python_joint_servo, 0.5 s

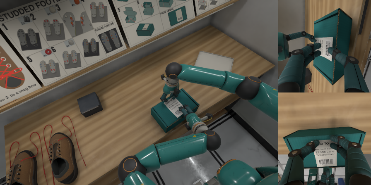R joints 82 26 -52 61 69 -97 136, 570 -74 907, 0 1 -100, 2 -100 -1, 27, tips 0 -23 145, 12 22 146, -12 22 146. L joints 81 26 -81 117 18 -87 104, 456 -78 925, 76 -25 -60, -63 -2 -78, 17, tips 0 17 145, 12 -17 147, -12 -17 147. Torso joints 477. Base. Camera 263 229 1636, 50 -21 -84, -52 -85 -10
right.servo_j([1.424, 0.452, -0.911, 1.071, 1.196, -1.699, 2.365])
right.gripper.move(0.027)
right.move_thumb(0.000, -0.023, 0.145)
right.move_index(0.012, 0.022, 0.146)
right.move_middle(-0.012, 0.022, 0.146)
left.servo_j([1.407, 0.456, -1.421, 2.036, 0.311, -1.515, 1.823])
left.gripper.move(0.017)
left.move_thumb(0.000, 0.017, 0.145)
left.move_index(0.012, -0.017, 0.147)
left.move_middle(-0.012, -0.017, 0.147)
torso.move(0.477)
base.move(0.000, 0.000, 0.000)

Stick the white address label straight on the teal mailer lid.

right.servo_j([1.413, 0.448, -0.917, 1.056, 1.190, -1.683, 2.356])
right.gripper.move(0.034)
right.move_thumb(0.000, -0.026, 0.146)
right.move_index(0.012, 0.027, 0.147)
right.move_middle(-0.012, 0.024, 0.148)
left.servo_j([1.433, 0.482, -1.341, 2.007, 0.526, -1.464, 1.775])
left.gripper.move(0.018)
left.move_thumb(0.000, 0.018, 0.145)
left.move_middle(-0.012, -0.017, 0.146)
torso.move(0.476)
